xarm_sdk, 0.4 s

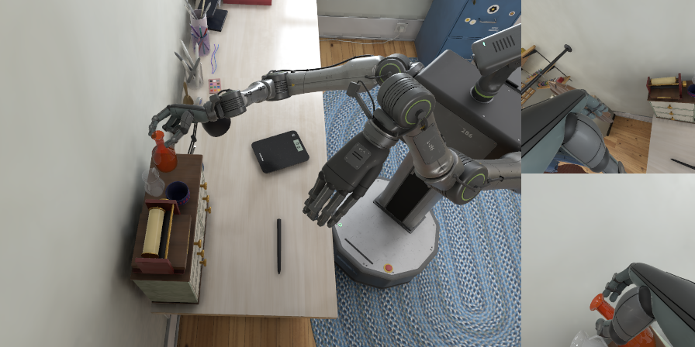R 806 -607 478, 95 17 -26, 18 -98 0, 42, tips 18 27 148, 28 86 149, 7 86 149, -12 48 78, -26 46 70. L 709 -61 777, 0 0 -100, -100 0 0, 114, tips 18 13 147, 25 -124 148, 5 -124 149, -15 -125 145, -33 -123 122. Camera 1110 103 1549, -36 -33 -87, -72 69 3
right.set_servo_cartesian([805.7, -606.8, 478.2, 179.8, -74.8, 10.4])
right.set_gripper_position(311)
right.move_thumb(18.0, 26.5, 147.7)
right.move_index(28.3, 85.7, 149.0)
right.move_middle(7.4, 86.3, 148.7)
right.move_ring(-11.7, 47.7, 77.9)
right.move_little(-25.7, 46.3, 70.4)
left.set_servo_cartesian([708.8, -61.0, 776.7, 179.8, 0.1, -89.9])
left.set_gripper_position(850)
left.move_thumb(17.9, 12.6, 147.0)
left.move_index(25.1, -124.1, 148.4)
left.move_middle(4.8, -124.5, 149.1)
left.move_ring(-14.9, -125.3, 144.6)
left.move_little(-33.4, -122.9, 122.4)

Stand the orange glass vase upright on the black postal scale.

right.set_servo_cartesian([807.3, -607.1, 478.8, 179.8, -74.8, 10.3])
right.set_gripper_position(312)
right.move_thumb(17.4, 25.5, 148.3)
right.move_index(28.3, 84.7, 149.0)
right.move_middle(7.4, 85.3, 148.7)
right.move_ring(-11.7, 47.7, 78.9)
right.move_little(-24.7, 46.3, 71.4)
left.set_servo_cartesian([706.9, -61.5, 777.6, 179.9, 0.1, -90.0])
